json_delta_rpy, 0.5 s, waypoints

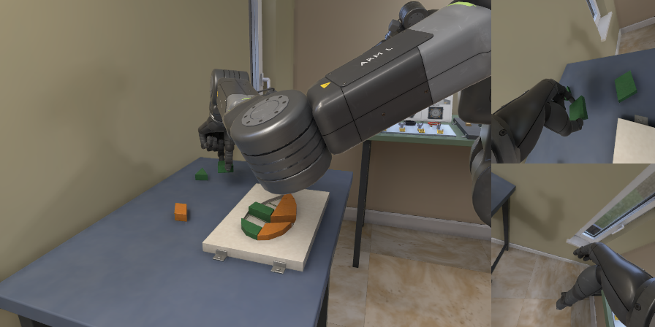R 314 -430 1068, 0 0 -100, 99 -17 0, 96, tips 15 -12 123, 21 106 124, 4 106 125, -13 107 122, -28 104 102. L 537 97 932, 3 -3 -100, -78 63 -4, 22, tips 15 -20 124, 15 -72 125, 6 -43 65, -10 -41 58, -21 -40 53. Camera 84 748 1201, 49 -81 -33, -86 -51 -3

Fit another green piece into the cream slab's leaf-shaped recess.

{"right": {"position": {"x": 0.0, "y": -0.1, "z": -0.1}}, "left": {"position": {"x": -26.6, "y": 12.7, "z": -0.3}, "rotation": {"roll": -1.3, "pitch": -0.6, "yaw": -23.7}, "grip": 0.08, "thumb": {"thumb_x": 0.6, "thumb_y": -10.7, "thumb_z": -1.7}, "index": {"index_x": 1.1, "index_y": 10.6, "index_z": -1.9}, "middle": {"middle_x": 0.0, "middle_y": -1.0, "middle_z": -2.0}, "ring": {"ring_x": -0.9, "ring_y": -1.7, "ring_z": -1.7}, "little": {"little_x": 0.0, "little_y": -1.0, "little_z": -1.0}}}
